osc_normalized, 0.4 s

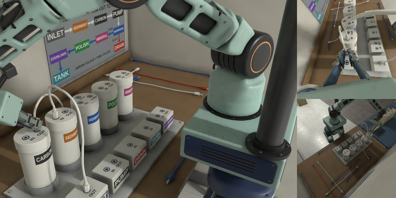R 460 279 211, 19 -67 -71, -96 -27 0, 14. Base. Camera -107 682 626, 43 -77 -48, -87 -49 1

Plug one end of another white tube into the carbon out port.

[-0.009, 0.002, -0.059, 0.010, 0.016, -0.001, 1.00, 0.000, 0.000, 0.000]
